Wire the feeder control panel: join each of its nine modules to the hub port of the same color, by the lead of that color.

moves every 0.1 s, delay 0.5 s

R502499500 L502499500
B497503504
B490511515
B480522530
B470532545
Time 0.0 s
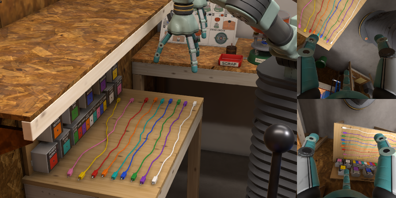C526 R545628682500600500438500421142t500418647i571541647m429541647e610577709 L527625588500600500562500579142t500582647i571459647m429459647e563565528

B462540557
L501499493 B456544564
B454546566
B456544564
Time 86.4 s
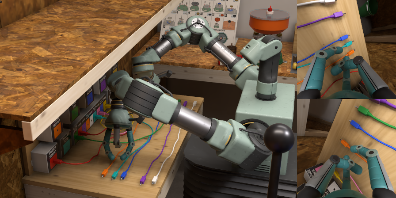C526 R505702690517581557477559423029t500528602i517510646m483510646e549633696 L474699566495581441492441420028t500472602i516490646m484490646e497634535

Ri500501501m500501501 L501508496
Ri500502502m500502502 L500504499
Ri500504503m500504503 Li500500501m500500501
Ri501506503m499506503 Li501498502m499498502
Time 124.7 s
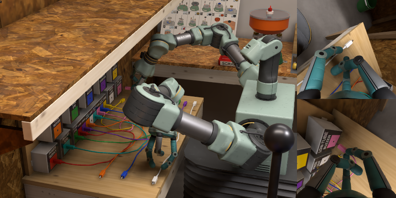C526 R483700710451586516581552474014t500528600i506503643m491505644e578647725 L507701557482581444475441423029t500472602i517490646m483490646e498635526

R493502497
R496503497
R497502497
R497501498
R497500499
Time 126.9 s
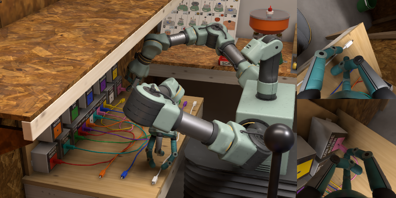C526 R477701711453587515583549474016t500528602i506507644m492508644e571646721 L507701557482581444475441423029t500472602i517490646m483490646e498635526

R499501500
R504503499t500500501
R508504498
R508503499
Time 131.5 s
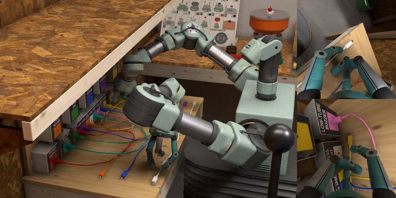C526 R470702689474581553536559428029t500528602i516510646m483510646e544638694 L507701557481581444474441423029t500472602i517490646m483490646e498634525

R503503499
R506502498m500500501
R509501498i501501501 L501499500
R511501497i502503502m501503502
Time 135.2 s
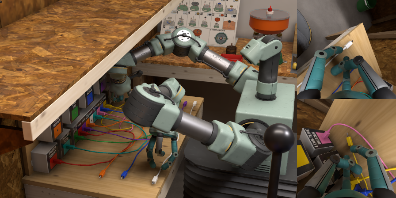C526 R473702688503581559497559419028t500528602i516510647m484510647e535640680 L507701557481581444474441423029t500472602i517490646m483490646e498634525

R504512504
R503508502
hold
Ri501501501m499501501
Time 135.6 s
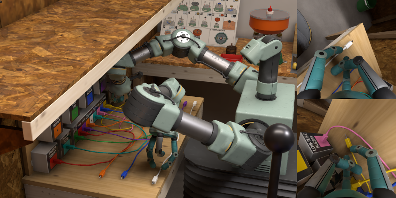C526 R474704689508581558488559420028t500528602i516510647m484510647e533641680 L507701557481581444474441423029t500472602i517490646m483490646e498634525

R501502501500500500500i502503502m499503502
Ri502505502m498505502
Ri503506503m498507502
Ri490498501m509499501
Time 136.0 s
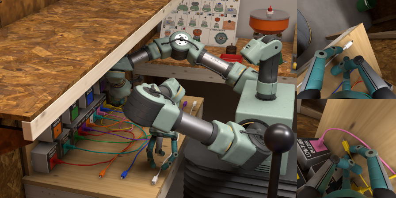C526 R474707689511581558485559420027t500528602i516508646m484508646e533644680 L507701557481581444474441423029t500472602i517490646m483490646e498634525

Ri485494494m516493493
Rm514494493
Ri495499497m506499497
Ri495501499
Ri493500499
Rt500500499i493498498
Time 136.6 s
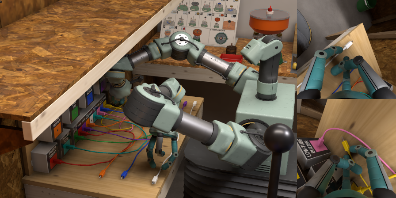C526 R474707689511581558484559421021t500528602i512507647m488507647e532644680 L507701557481581444474441423029t500472602i517490646m483490646e498634525

hold
hold
hold
hold
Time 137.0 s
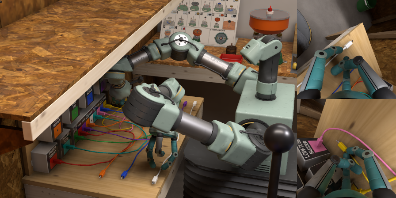C526 R474708690511581558485559421015t500528602i509504645m492505645e532644680 L507701557481581444474441423029t500472602i517490646m483490646e498634525

R503494499500496500500
R504489496500491500500
R507479494499482500500
R510471492499475500500
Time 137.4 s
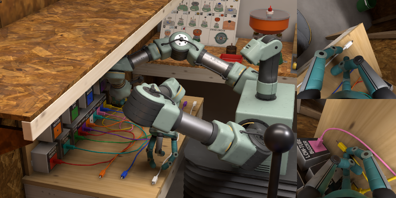C526 R474708690511581558485559420015t500528601i508503645m491504645e532644680 L507701557481581444474441423029t500472602i517490646m483490646e498634525

R514466496498469499500t500500501
R517465500498466499500t500500499
R517471504498470499500t500500498
R512481504499480499500
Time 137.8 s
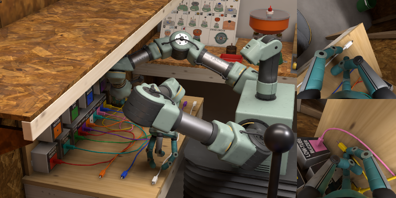C526 R475706689508581558489559420013t500528601i506503645m492505645e535641682 L507701557481581444474441423029t500472602i517490646m483490646e498634525

hold
Rt500500501
hold
R501499500500500500500t500500502i503502502m497501502
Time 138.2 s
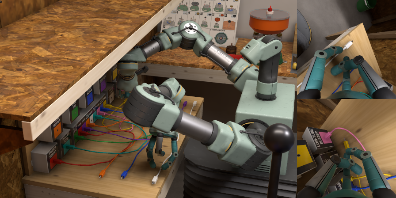C526 R478696688489582556518557420013t500528601i506503645m493505645e546632691 L507701557481581444474441423029t500472602i517490646m483490646e498634525

Rt500500502i510506502m491504502
hold
Ri508505501
Rt500500498
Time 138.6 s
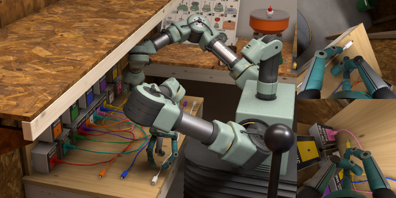C526 R480693688482582554528557423013t500528600i506503645m493505645e549630694 L507701557481581444474441423029t500472602i517490646m483490646e498634525

hold
hold
hold
hold
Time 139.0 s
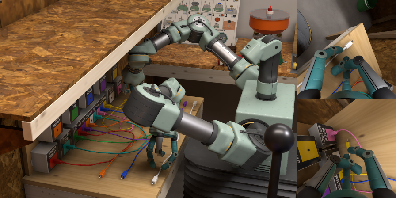C526 R480693689482582554528557423024t500528603i514508646m486508646e549630694 L507701557481581444474441423029t500472602i517490646m483490646e498634525

Rt500500501
hold
Rt500500502
Rt500500501
hold
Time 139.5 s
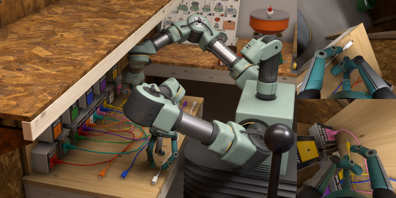C526 R480693689482582554528557423028t500528601i517509647m484509647e549630694 L507701557481581444474441423029t500472602i517490646m483490646e498634525

hold
R496499497500504500500
R491501494501509501500
R483505491501517501500
R479510489502522501500
R481514492502524501500
R487517496502523501500
R494515500501518502500
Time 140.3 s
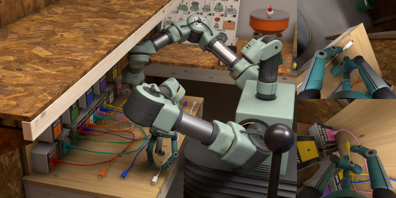C526 R480693688483582554527557422028t500528602i517509647m484509647e548631692 L507701557481581444474441423029t500472602i517490646m483490646e498634525

R499512502501512501500
R501507502500506501500
hold
hold
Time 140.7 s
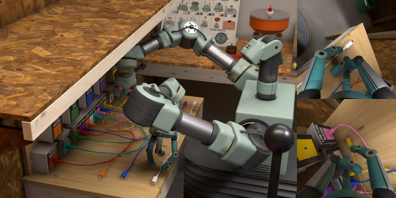C526 R474697685496581558507558419028t500528602i517509647m484509647e537636681 L507701557481581444474441423029t500472602i517490646m483490646e498634525

R501499500
hold
hold
R501503504500501500500
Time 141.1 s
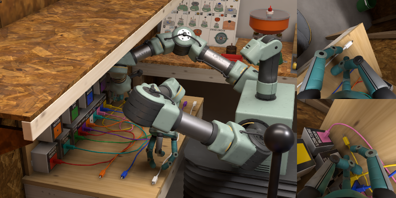C526 R473701686503581559495559419028t500528602i517509647m484509647e534639679 L507701557481581444474441423029t500472602i517490646m483490646e498634525

R502508508
R502514513
R502517514500501500500
R502515511
R502511507
hold
